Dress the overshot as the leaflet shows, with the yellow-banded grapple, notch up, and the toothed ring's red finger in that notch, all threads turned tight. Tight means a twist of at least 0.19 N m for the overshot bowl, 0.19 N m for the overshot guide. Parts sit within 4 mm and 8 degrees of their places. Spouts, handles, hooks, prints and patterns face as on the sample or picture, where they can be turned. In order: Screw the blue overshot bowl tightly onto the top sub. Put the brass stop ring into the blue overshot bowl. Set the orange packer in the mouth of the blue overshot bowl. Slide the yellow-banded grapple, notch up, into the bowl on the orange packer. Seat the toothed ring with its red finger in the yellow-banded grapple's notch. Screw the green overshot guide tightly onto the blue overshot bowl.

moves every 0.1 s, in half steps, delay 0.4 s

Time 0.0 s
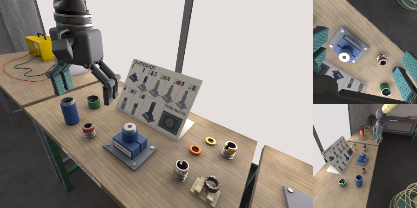C532 R464549336500600500403500524112e394413277

hold
R492504510500490500500
R479512525500476500471
R464516543498458500500
R455518555498442500500
R452518560500434500500
R452516560502432502500
R450516560502432502500
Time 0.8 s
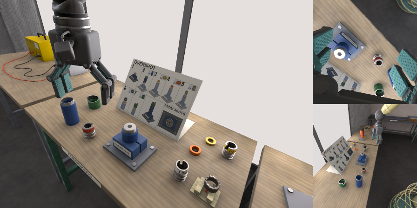C532 R460551341500600500400500506082e397413278

R450516560500432502500
R450518560500432502500
R450518560500432502500
R450518560502432502500e537520527
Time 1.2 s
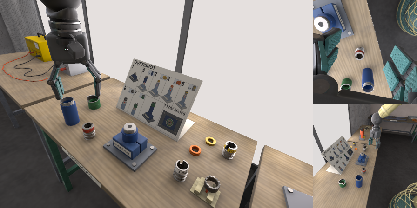C532 R450555353500600500407500463083e403415278

R452518560502432502500e535522531
R450520560502432500500e540526534
R450520560500434500500e543528536
R452522560500434502500e541532540
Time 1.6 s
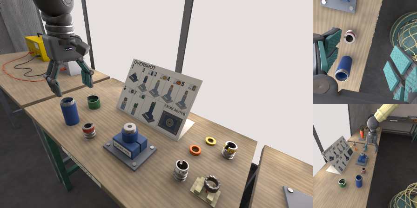C532 R440559366500600499438499422083e412418282

R452524560500432502500e540534543
R451526558502432502500e536536545
R453528557502432502500
R453530557500432502500
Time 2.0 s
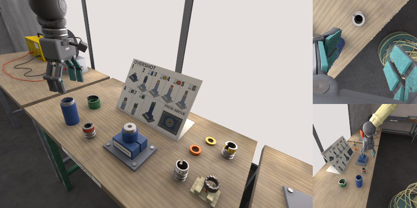C532 R429563379501600499484499401083e419423290

R455534555500432502500
R456540552500434502500
R459548548502434502500
R469550537502444502500
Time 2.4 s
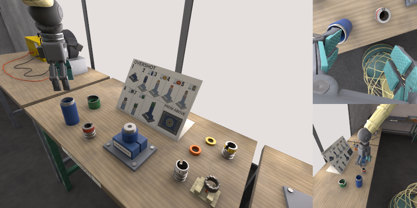C532 R418569392500600500535499406083e427431300

R480548523502464502500
R490532510502484500500
R497514503
R498500500500500500500
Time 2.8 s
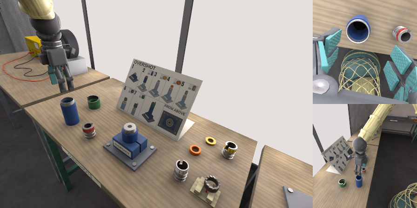C532 R409578403500600499576499435083e433442313

hold
R500500498500500500496
R500512502
R501528506500500502500
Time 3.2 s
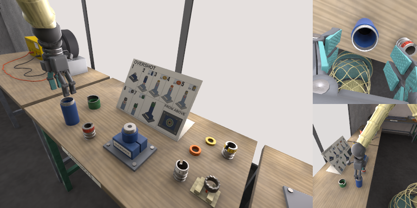C532 R408584405501600500583500444083e434447319

R504548507
R503562505
R501564504
R498556500
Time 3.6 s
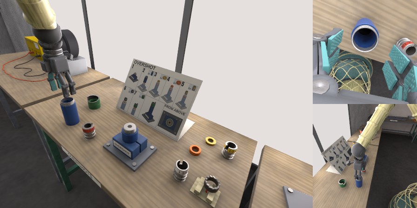C532 R408585406500600500583500444079e435448319

R498542500
R500526500
R500514500
hold
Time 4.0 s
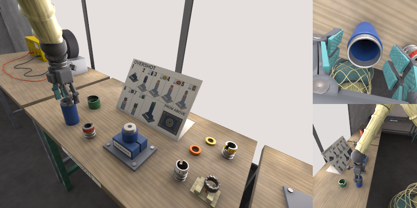C532 R408598407499600500583500444079e435454326

hold
R500498498500500500468
hold
R500500500
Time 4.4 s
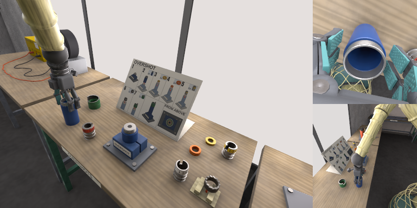C532 R408604407499600500583500444079e434457330

hold
hold
hold
R500480500
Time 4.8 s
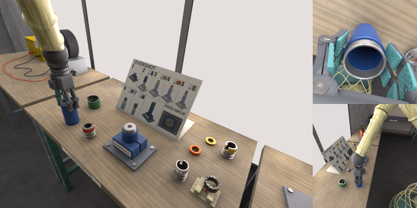C532 R408604406499600500583500444061e435457330

R505458497
R522430489502496500500
R542410477502492500500
R560412466500490500500
R571426460500490500500
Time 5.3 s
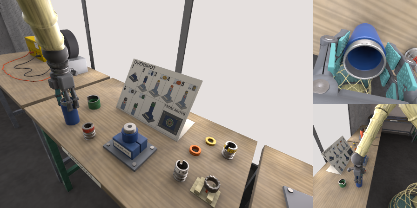C532 R409602407499600499583500444060e435457329

R579438458500490500500
R583442457500490500500
R584446453500490500500
R586452453500490500500
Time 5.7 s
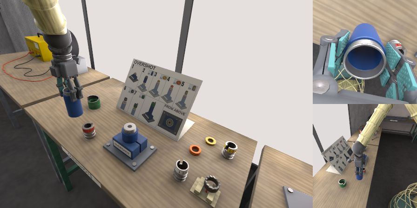C532 R419586401499600500586500449060e442450316

R588454452500488500500
R588458452500490500500
R590462452500490498500
R590464452500490498500
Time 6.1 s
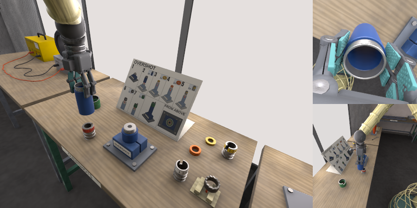C532 R437575392499600500590501456060e454448297

R590466452500490500500
R592472451500490500500
R592480451500490500500
R584488453500490500500
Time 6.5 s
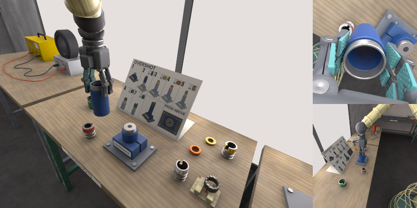C532 R457568381500600500593500463060e465450279

R562500466
R539508479502498498500
R516506490500498498500
hold
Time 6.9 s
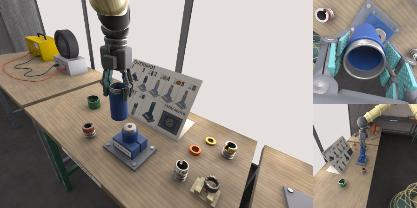C532 R476565371499600500596501471060e473455264

hold
hold
hold
hold
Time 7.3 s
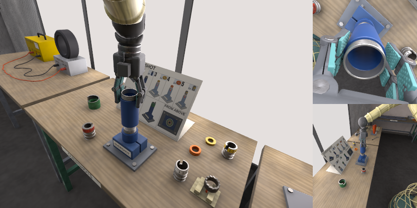C532 R485567367499600500596501473060e477459258

hold
R498490498
hold
hold
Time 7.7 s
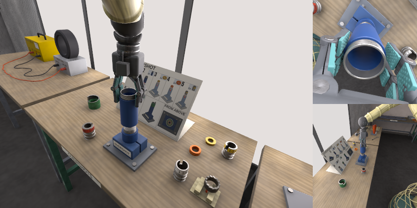C532 R484567367499600500596500473060e477459258

hold
hold
R497508503
R497520507
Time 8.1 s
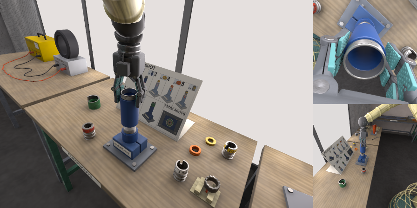C532 R484567367499600500596501473060e477459258

R497526507
R498520502
R498514498
R496510499
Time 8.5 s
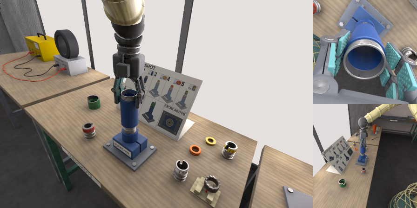C532 R484569367499600500596501473060e477459258

hold
hold
R500498498500546498500
R500496498500592498500
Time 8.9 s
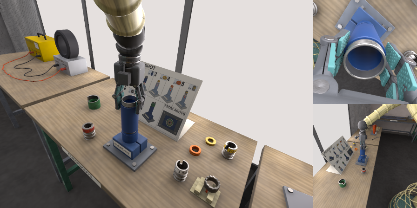C532 R484575368499600500596501473060e478461261

R498496500500610498500
R498496500500610498500e444446545
R498496500498610498500
R498496500498608498500
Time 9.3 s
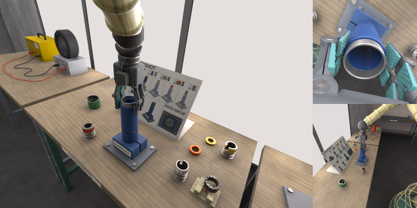C532 R484575368499600500587501452060e476459263

R498496500498608498500
R498496500496610499500
R498496500496610499500
R498498500496608499500
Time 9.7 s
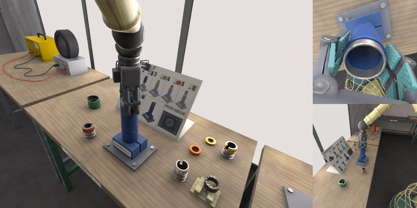C532 R484575368499600501523501403060e465448271

R498498500496608499500
R498498500496608501500
R498498500496608501500
R498498500498610500500
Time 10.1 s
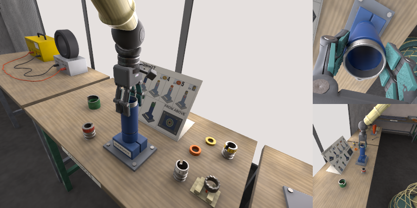C532 R484575368500600502444501417060e450438283

R498498500498610500500
R498498500498608500500
R498498500498608500500
R498498500498608500500
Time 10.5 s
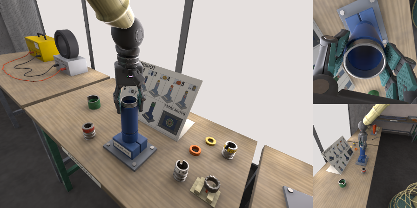C532 R484575368500600501401500485060e434433297

R498498500498608498500
R498500500498608498500e426526575
R498500500498610498500
R498500500498610498500
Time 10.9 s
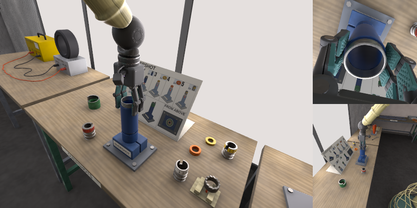C532 R484575368499600501422499563060e420433310

R498500500496608499500
R498500500496608499500
R498500502496608499500
R498500502496608501500e441558570
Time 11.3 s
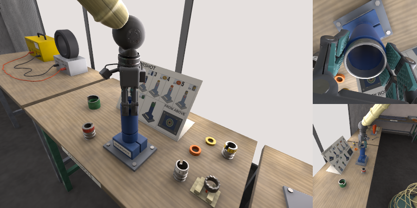C532 R484575368499600502493498600060e406437324

R498500500497608503500
R498500500497608503500
R498500500497608503500
R498500500498602502500e465558548
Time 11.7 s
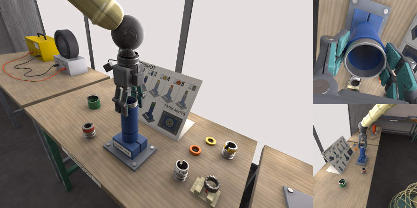C532 R484575368501600501569499573060e392445337

R498500500498574502500
R498500500498540500500
hold
R498500500500502500500
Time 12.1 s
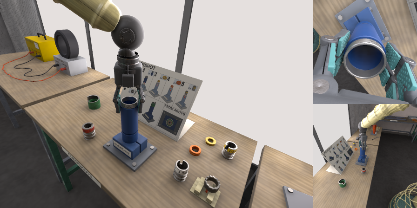C532 R484575368500600501600500500060e381456349

hold
hold
R498506500500500500510
hold
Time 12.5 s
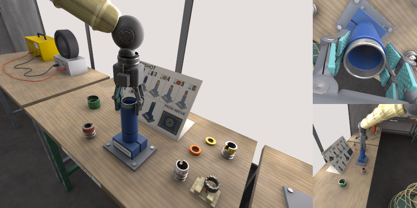C532 R484575368500600500596500472060e377463354

hold
hold
R500498498500474500500
R500494498500434500500
R502492498500406500500
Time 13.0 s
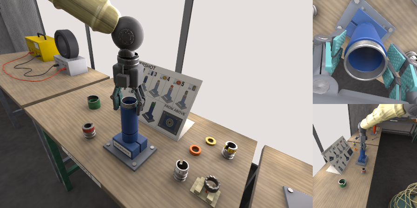C532 R484576368500600500596500472070e377463355

R500496498500396500500e538452457
R498498500500396500500
R498498500500396500500
R500498500500396500500
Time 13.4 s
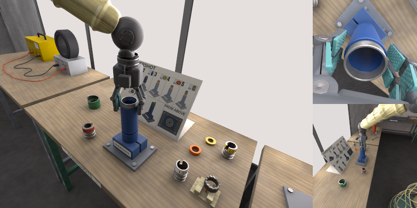C532 R484576368500600500600500495070e380459352

R500498498500396502500e552460448
R500500500500396502500
R498500500500396500500
R498498500500396500500
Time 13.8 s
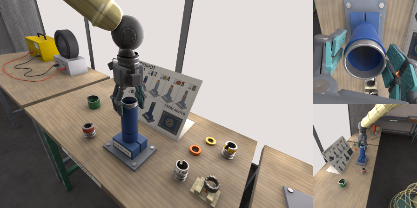C532 R484575368500600500575500567070e388449341

R500498498502398500500
R500498500502398500500
R500498500500396500500
R500498500500396500500
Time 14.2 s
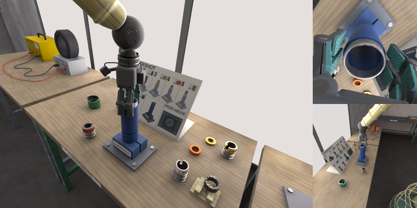C532 R484576368500600500506500600070e400440330

R498498500500396500500e561490442
R498500498500398502500
R500500498500398502500
R500500500500396500500
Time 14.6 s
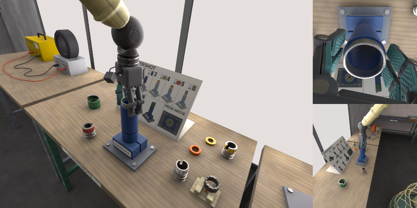C532 R484575368500600500434500575070e414434316

R500498500500396500500
R498498500500398500500
R498498500502398500500
R498500500500396502500e565520443
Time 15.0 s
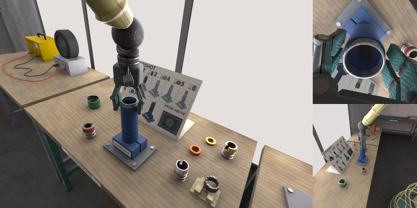C532 R484575368500600500400500506070e428433303

R500500498500396502500
R500500500500398500500
R500498500500398500500
R498498500500396500500
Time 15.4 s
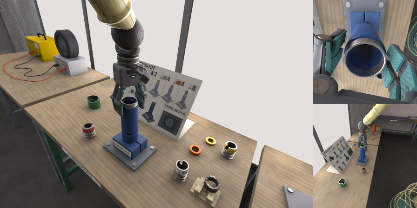C532 R484575368500600500425500434070e443436290

R498500500500396500500
R500500498500396502500
R500500500500398502500
R498500500502398500500
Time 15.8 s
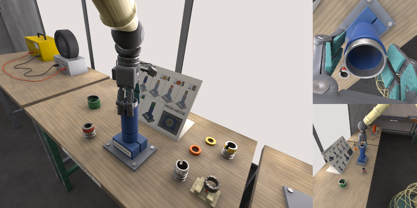C532 R484575368500600500493500400070e457442278

R498498500502396500500
R498498500500414500500
R498498500500448500500
R498500500500474500478
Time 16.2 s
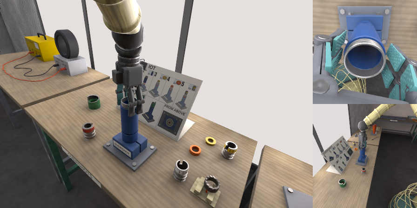C532 R484575368500600500566500425070e470453267

hold
hold
hold
R498500500500524500500
